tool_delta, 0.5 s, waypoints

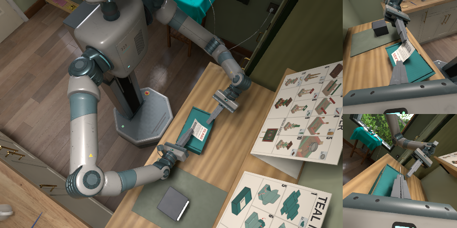R 86 1008 295, 57 24 78, 75 -53 -39, 0. L 188 1017 351, -52 67 -53, -72 0 69, 0. Base. Camera 2053, -1 93 36, 100 1 0

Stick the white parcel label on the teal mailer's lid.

R475469507500500500500 L519484571500500500500 B500500500
